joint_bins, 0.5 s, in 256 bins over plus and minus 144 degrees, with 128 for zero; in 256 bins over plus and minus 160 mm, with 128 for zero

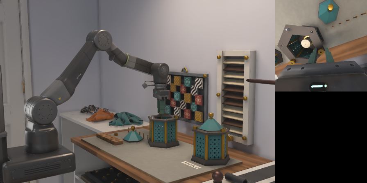R joints -3 51 56 0 72 -161, 699 -27 991, 0 0 -100, 27 96 0, 27. Torso joints 484. Base. Camera -364 -1486 1325, 53 84 -12, 85 -53 -1

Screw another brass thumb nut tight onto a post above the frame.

128 128 128 128 128 128 0 128 128 128 128
